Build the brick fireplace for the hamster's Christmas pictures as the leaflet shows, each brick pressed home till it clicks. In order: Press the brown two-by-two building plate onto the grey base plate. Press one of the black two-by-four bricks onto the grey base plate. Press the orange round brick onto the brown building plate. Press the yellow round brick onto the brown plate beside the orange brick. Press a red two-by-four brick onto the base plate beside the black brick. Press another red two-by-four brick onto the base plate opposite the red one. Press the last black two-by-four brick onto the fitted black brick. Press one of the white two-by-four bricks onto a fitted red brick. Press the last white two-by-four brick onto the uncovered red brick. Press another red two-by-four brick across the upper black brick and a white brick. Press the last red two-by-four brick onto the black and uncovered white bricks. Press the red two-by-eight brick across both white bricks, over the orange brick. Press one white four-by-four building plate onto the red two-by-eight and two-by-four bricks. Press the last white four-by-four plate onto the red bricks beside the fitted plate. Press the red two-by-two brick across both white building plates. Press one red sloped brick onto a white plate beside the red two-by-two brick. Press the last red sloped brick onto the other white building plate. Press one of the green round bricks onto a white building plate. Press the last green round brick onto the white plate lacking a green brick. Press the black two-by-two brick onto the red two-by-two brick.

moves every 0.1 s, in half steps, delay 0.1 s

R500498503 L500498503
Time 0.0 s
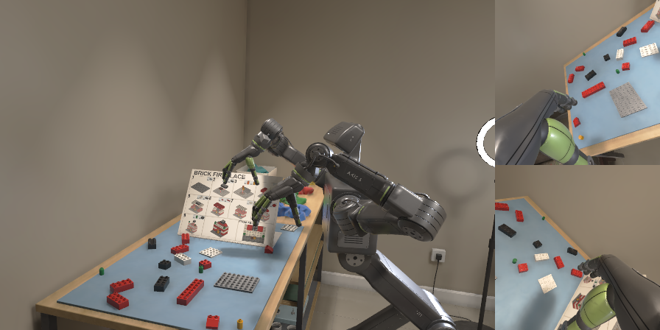C510 R499578599501600501400500510096t515488623i521606624m504606625r487607622l472604602e534551670 L526586510500600500600500490096t515512623i521394624m504394625r487393622l472396602e612570478

R500496503 L500494503
R500486503e500488497 L500486503e500488500
R500474503e500474497 L500474503e500474500
R499462502e500462497 L499462502e500464500
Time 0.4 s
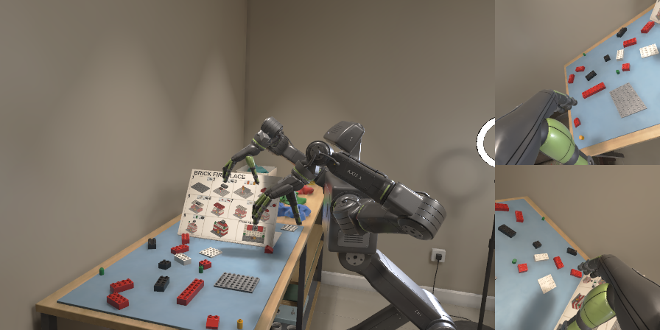C510 R499577599501600501400501510096t515488623i521606624m504606625r487607622l472604602e534550670 L526585510500600500600500491096t515512623i521394624m504394625r487393622l472396602e612569478

R499454502e501456496 L499452502e498458499
R500446503e501452496 L500446503e497454500
R500450503e502454497 L500448503e498456499
R500456503e501458498 L500454503e500460500
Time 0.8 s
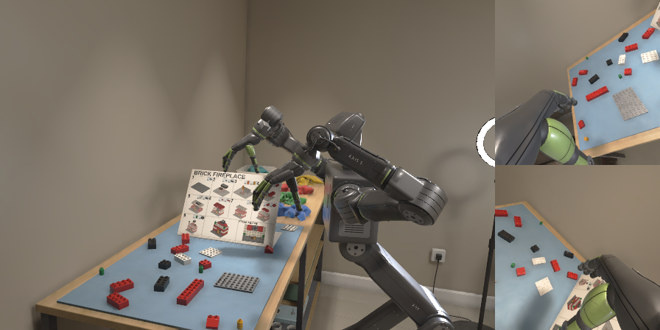C510 R499567599501600501401500510096t515488623i521606624m504606625r487607622l472604602e534540670 L526575510500600500600500490096t515512623i521394624m504394625r487393622l472396602e612560478

R502458501e500460497 L500458503e500460500
R502458501e500458497 L500456503e500460500
R500458503e500458497 L500456503e500460500
R500460503e498460499 L500460503e503462500
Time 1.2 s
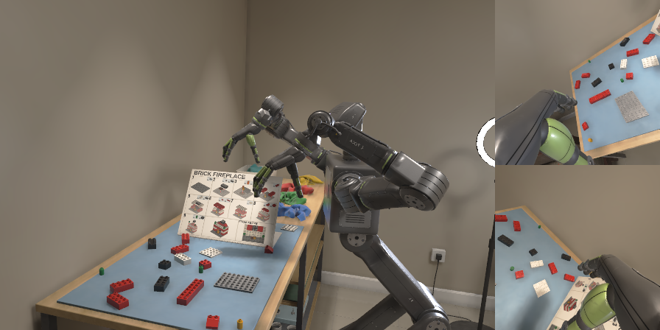C510 R499556599501600501400500510096t515488623i521606624m504606625r487607622l472604602e535531670 L526564510500600500600500490096t515512623i521394624m504394625r487393622l472396602e611551478

R500458503e498458499 L500458503e502460501
R500458503e500458497 L500456503e502458501
R500458503e500458497 L502456501e500460500
R503456502e500458497 L502456501e500460500
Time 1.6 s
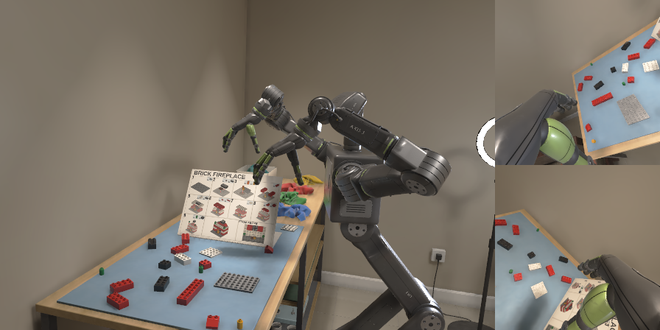C510 R499547599501600501400501510096t515488623i521606624m504606625r487607622l472604602e534522670 L526555510500600500600500491096t515512623i521394624m504394625r487393622l472396602e611541478

R503454502e500456497 L500456503e500458500
R502460501e498458499 L500460503e502460501
R500468503e497462500 L500466503e504462501
R500480503e497474500 L502478501e506474499
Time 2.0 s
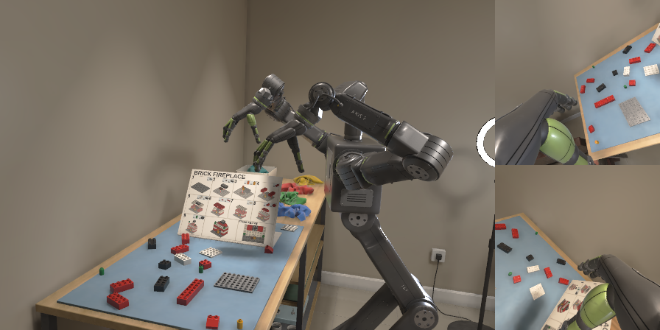C510 R499538599501600501400500510096t515488623i521606624m504606625r487607622l472604602e534513670 L526547510500600500600500491096t515512623i521394624m504394625r487393622l472396602e611532478

L503490502
R503498502
R503496502
hold
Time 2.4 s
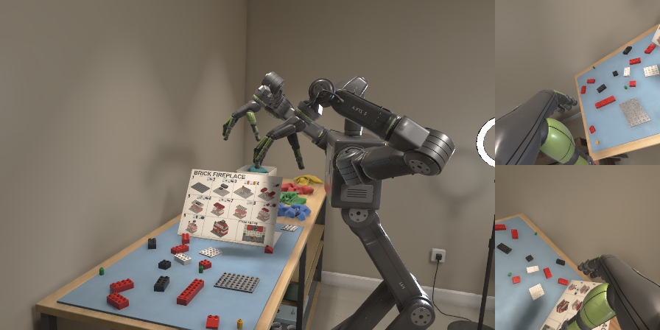C510 R499537599501600501400501510096t515488623i521606624m504606625r487607622l472604602e534510670 L526545510500600500600500490096t515512623i521394624m504394625r487393622l472396602e612529478

hold
L500496503 B501501500
B504507502
B509517504
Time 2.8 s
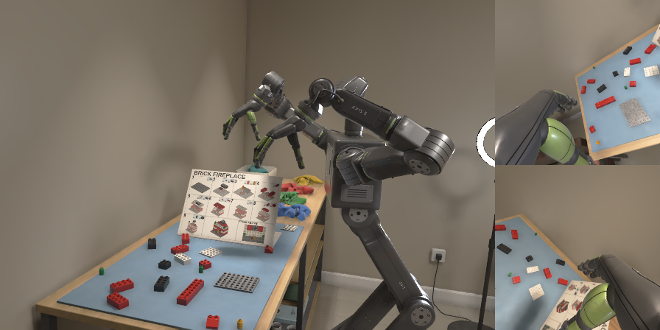C510 R499537599501600501400500510096t515488623i521606624m504606625r487607622l472604602e534509670 L526545510500600500600500490096t515512623i521394624m504394625r487393622l472396602e612529478

B516528506
B522537508
B525544511
B527549512
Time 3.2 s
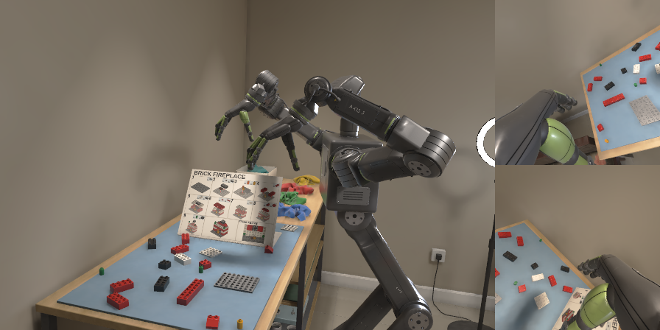C510 R491537585500600501400500508096t515488623i521606624m504606625r487607622l472604602e526509658 L520545496500600500600500493096t515512623i521394624m504394625r487393622l472396602e607529468

B528551512
B528548511
B525544510
B521537508
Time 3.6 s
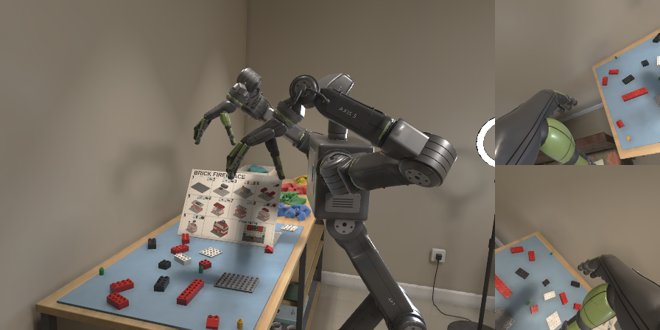C510 R476537559501600501400501504096t515488623i521606624m504606625r487607622l472604602e510509635 L508545472500600500600500496096t515512623i521394624m504394625r487393622l472396602e598529447

B516529507
B510518505
B504507502
hold
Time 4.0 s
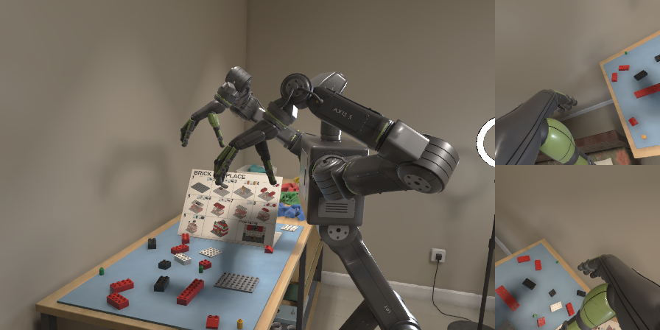C510 R470537546501600501400501502096t515488623i521606624m504606625r487607622l472604602e501509622 L504546460501600500600499498096t515512623i521394624m504394625r487393622l472396602e593529435

hold
hold
hold
hold
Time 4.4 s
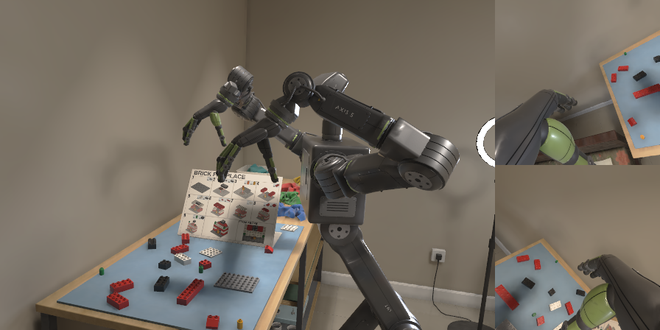C510 R471537549500600501400500503096t515488623i521606624m504606625r487607622l472604602e501509622 L505545462500600500600500498096t515512623i521394624m504394625r487393622l472396602e592529435

hold
hold
hold
hold
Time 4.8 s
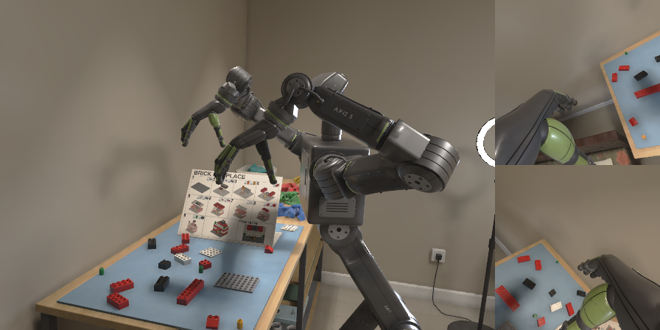C510 R470537547501600501400501503096t515488623i521606624m504606625r487607622l472604602e500509621 L504545460500600500600500498096t515512623i521394624m504394625r487393622l472396602e592529435

R503488512e511486506
R502480524e521470521
R503488552e528470552
R505508582e523490578
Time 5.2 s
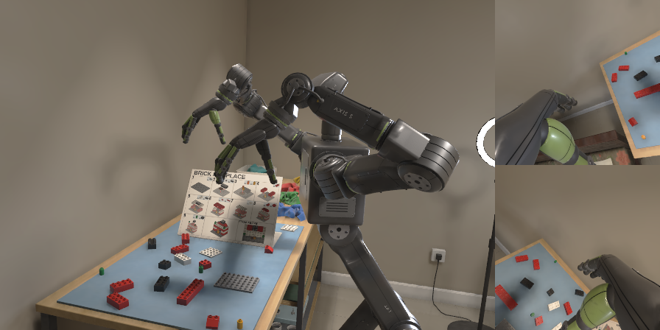C510 R471535551500600501400500503096t515488623i521606624m504606625r487607622l472604602e503506624 L504545461500600500600500498096t515512623i521394624m504394625r487393622l472396602e592529435

R505518599e518512592
R504520604
R504520601
R503520598500500500500
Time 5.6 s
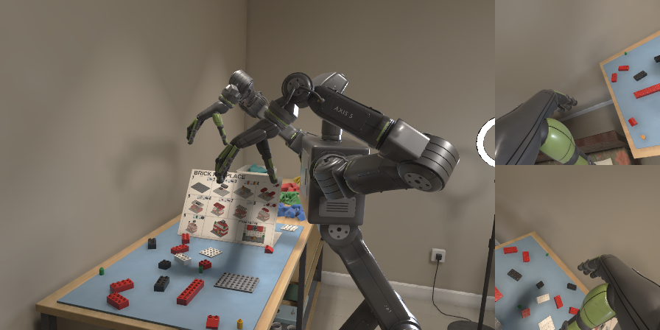C510 R471539572500600501400500503096t515488623i521606624m504606625r487607622l472604602e507508643 L504545461500600500600500498096t515512623i521394624m504394625r487393622l472396602e592529435

R503520598
R504520601
R505520602
R505520602500500500500
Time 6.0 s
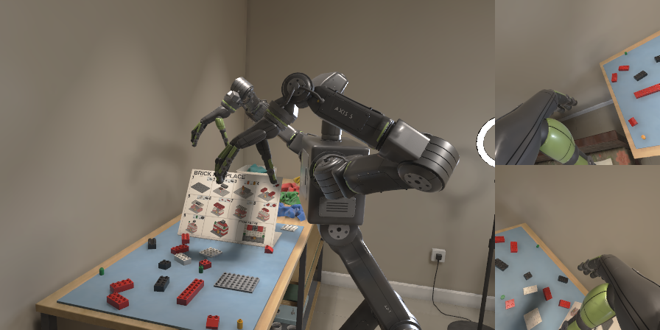C510 R472543593500600500400500502096t515488623i521606624m504606625r487607622l472604602e514516662 L504545461500600500600500498096t515512623i521394624m504394625r487393622l472396602e592529435

R504520601
R504520601e563540566
R504520601
R504518601
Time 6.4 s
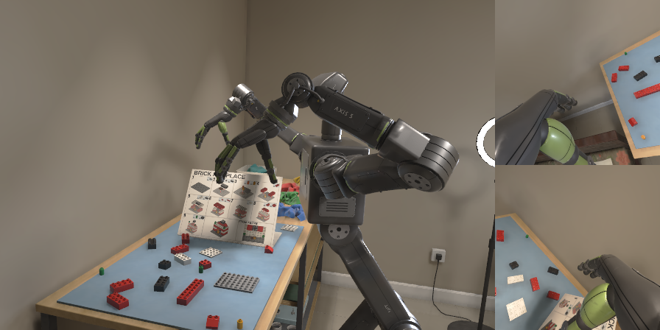C510 R472548615500600500400500502096t515488623i521606624m504606625r487607622l472604602e526526678 L504545461500600500600500498096t515512623i521394624m504394625r487393622l472396602e592529435

R502520600
R503520598
R503520595
R502518590
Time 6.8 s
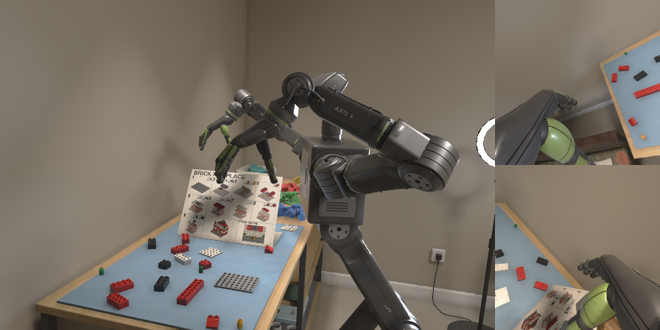C510 R473553636501600500400501502096t515488623i521606624m504606625r487607622l472604602e540536688 L504545461500600500600500498096t515512623i521394624m504394625r487393622l472396602e592529435

R501514568
R500510546
R500504523
hold
